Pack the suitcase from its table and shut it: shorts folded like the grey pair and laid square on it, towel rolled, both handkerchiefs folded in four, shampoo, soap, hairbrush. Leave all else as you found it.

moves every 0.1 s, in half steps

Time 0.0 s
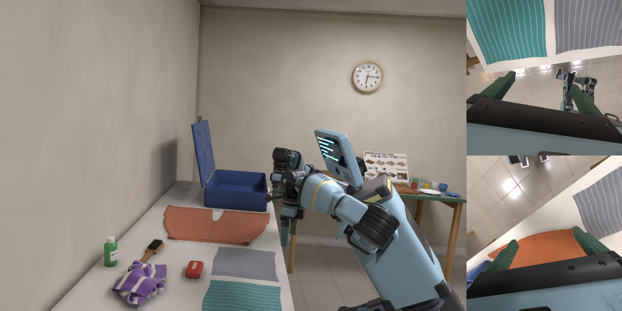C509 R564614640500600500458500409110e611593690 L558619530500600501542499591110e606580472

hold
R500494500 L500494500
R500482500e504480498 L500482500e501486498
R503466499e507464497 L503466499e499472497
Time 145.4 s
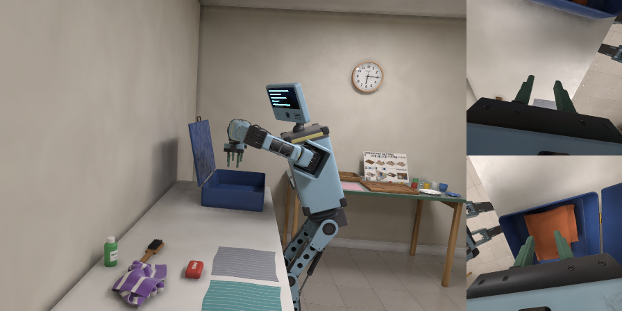C509 R513592765498599486401500512040e541561841 L506592710498599486599500487040e530541644

B502535500
B502536500
B503536500
B503537500
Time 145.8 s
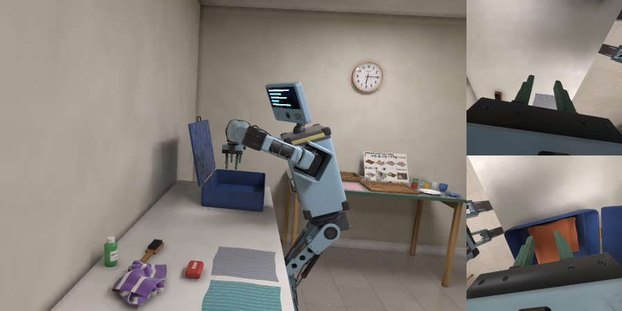C509 R511592749498599486401500512040e539561825 L504592695498599486599500487040e527541628

B503538500
B502538500
B502539500
B503540500
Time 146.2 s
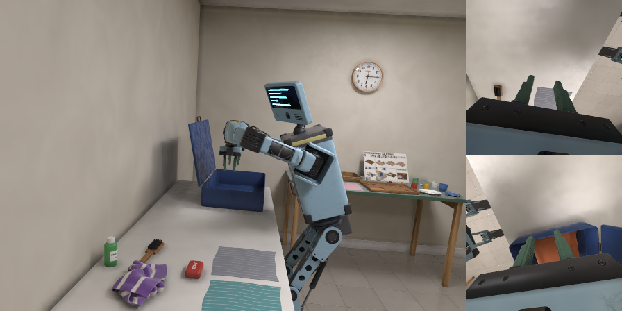C509 R508592733498599486401500512040e537561808 L501592678498599486599500487040e525541611

B503540500
B503540500
B503540500
B503540500
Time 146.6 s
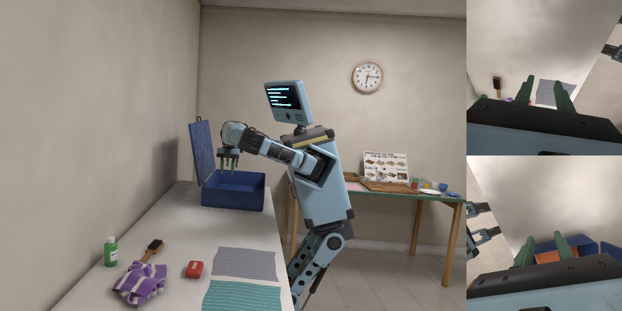C509 R506592717498599486401500512040e534561791 L499592663498599486599500487040e522541594

B502540500
B502541500
B503541500
B503540500
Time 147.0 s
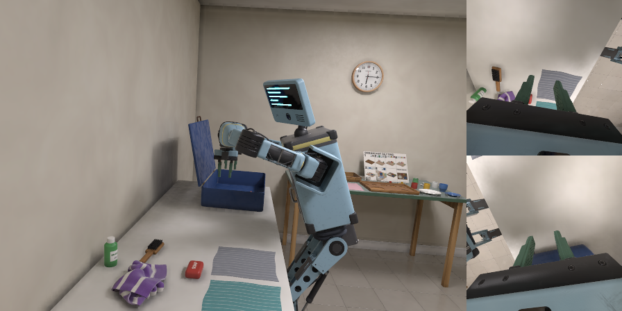C509 R503592697498599486401500512040e531561773 L496592643498599486599500487040e520541576

B503540500
B503541500
B503540500
B502540500
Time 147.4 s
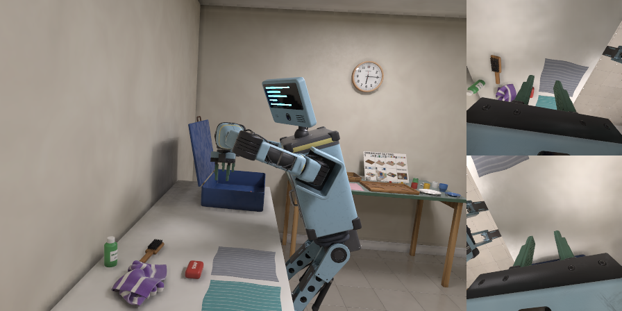C509 R500592680498599486401500512040e528561755 L493592625498599486599500487040e517541558

B502539500
B503538499
B503538499
B503537500
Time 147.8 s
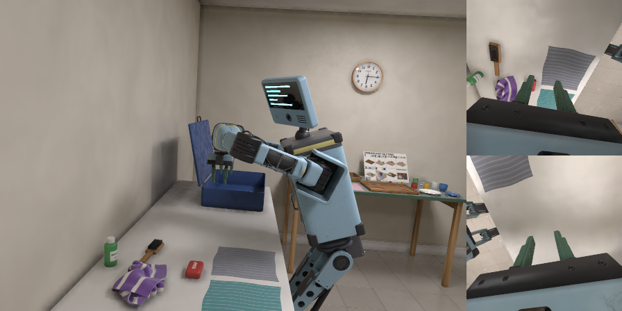C509 R498592663498599486401500513040e526561739 L490592608498599486599500487040e514541542

B502537501
B502536500
B502535500
B503534500
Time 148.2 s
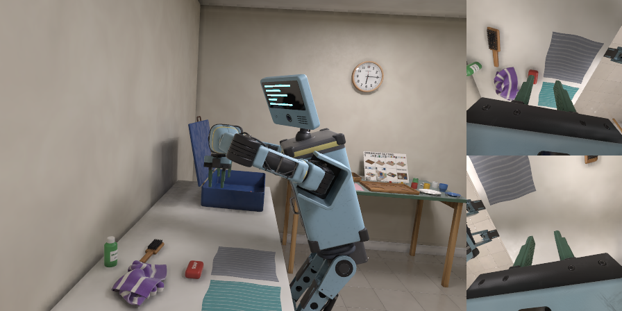C509 R495592647498599486401500513040e524561723 L488592593498599486599500487040e512541526

B503533500
B502532500
B502532500
B502530500
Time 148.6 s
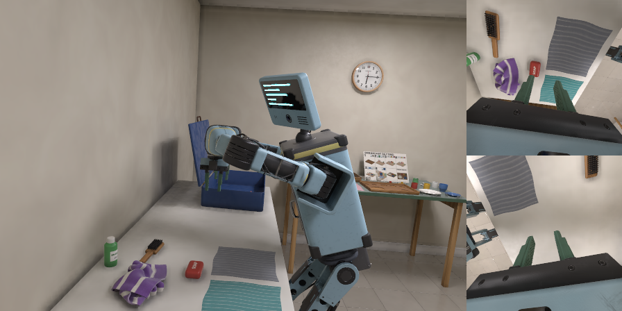C509 R493592633498599486401500513040e522561709 L486592578498599486599500487040e510541512

B502529500
B502528500
B502526500
B501525500
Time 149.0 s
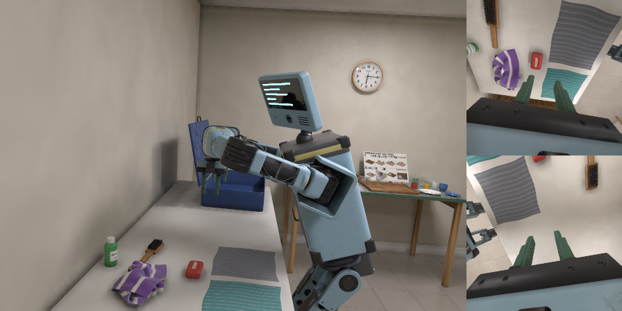C509 R491592621498599486401500513040e520561697 L484592566498599486599500487040e508541500

B501524500
B501523500
B502521500
B502519500
